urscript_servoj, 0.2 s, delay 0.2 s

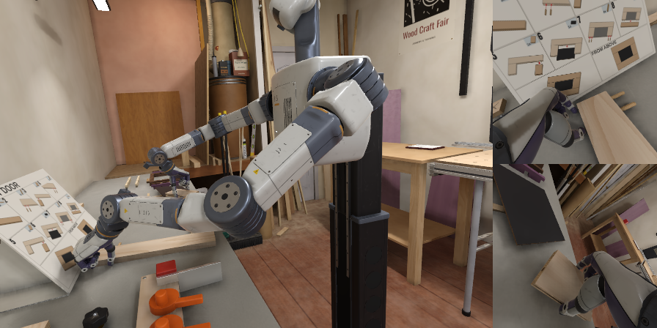R joints 68 61 -87 74 70 -107 142, 451 -529 57, -13 12 -98, -66 -75 0, 51, tips 15 1 126, 15 88 126, 6 45 63, -10 42 56, -22 42 51. L joints 51 5 -59 57 32 -48 50, 688 -54 15, -2 -34 -94, -100 6 0, 18, tips 15 -24 124, 15 -71 125, 7 -43 74, -10 -40 66, -22 -39 60. Torso joints 785. Base. Camera 428 682 386, -24 -95 -18, -96 26 -8
servoj([1.1849, 1.0724, -1.5270, 1.2966, 1.2266, -1.8614, 2.4745]) # right
rq_move(120) # right
set_thumb([0.015, 0.001, 0.126]) # right
set_index([0.015, 0.088, 0.126]) # right
set_middle([0.006, 0.045, 0.063]) # right
set_ring([-0.010, 0.042, 0.056]) # right
set_little([-0.022, 0.042, 0.051]) # right
servoj([0.8960, 0.0830, -1.0267, 0.9909, 0.5507, -0.8371, 0.8782]) # left
rq_move(206) # left
set_thumb([0.015, -0.024, 0.124]) # left
set_index([0.015, -0.071, 0.125]) # left
set_middle([0.007, -0.043, 0.074]) # left
set_ring([-0.010, -0.040, 0.066]) # left
set_little([-0.022, -0.039, 0.060]) # left
set_torso([0.785])
set_base([0.000, 0.000, 0.0000])

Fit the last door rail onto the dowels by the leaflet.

servoj([1.2577, 1.0264, -1.5899, 1.4099, 1.1313, -1.8453, 2.3386]) # right
rq_move(159) # right
set_thumb([0.016, 0.031, 0.125]) # right
set_index([0.017, 0.057, 0.123]) # right
set_middle([0.006, 0.045, 0.064]) # right
set_ring([-0.010, 0.041, 0.057]) # right
set_little([-0.021, 0.041, 0.051]) # right
servoj([0.8934, 0.0820, -1.0288, 0.9977, 0.5274, -0.8417, 0.8987]) # left
rq_move(204) # left
set_thumb([0.015, -0.023, 0.124]) # left
set_index([0.015, -0.070, 0.125]) # left
set_middle([0.007, -0.044, 0.074]) # left
set_little([-0.021, -0.039, 0.060]) # left
set_base([0.000, 0.000, -0.0002])
